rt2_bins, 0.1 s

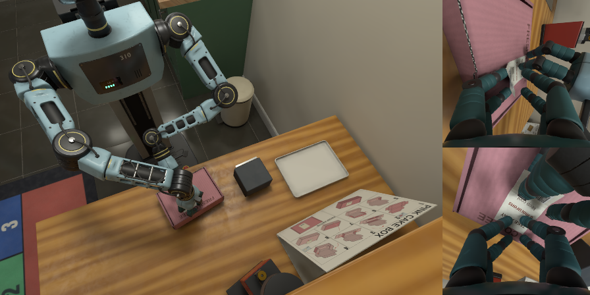R 548 27 870, 6 5 -100, -60 80 0, 10, tips 18 -13 131, 19 13 131, -19 14 131, -19 -14 131. L 474 14 882, 83 4 -56, 56 2 83, 20, tips 19 16 131, 19 -20 132, -19 -16 131, -19 16 131. Base. Camera 804 -8 1795, -40 24 -89, 49 87 2

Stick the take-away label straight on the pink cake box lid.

0 128 128 128 128 128 128 216 128 128 128 128 128 128 128 128 128 128 128 128 125 127 128 128 128 128 220 128 128 128 128 129 127 128 128 128 128 128 128 128 128 128
